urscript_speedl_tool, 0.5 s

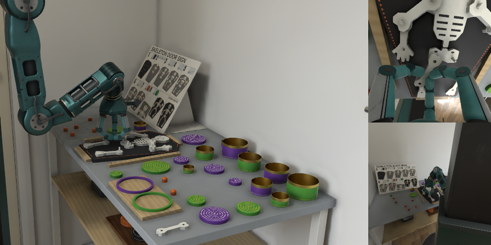R -219 564 1551, 1 100 -7, 6 -8 -100, 8, tips 0 -20 136, 7 4 136, -7 4 136. Base. Camera 593, 1 30 95, 100 -4 0

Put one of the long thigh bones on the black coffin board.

speedl(in_tool([0.000, -0.001, 0.018, 0.00, 0.00, 0.00]), a=5)
rq_move(255)
set_thumb([0.000, 0.000, 0.000])
set_index([0.000, 0.000, 0.000])
set_middle([0.002, 0.001, 0.001])
set_base([0.000, 0.000, 0.000])
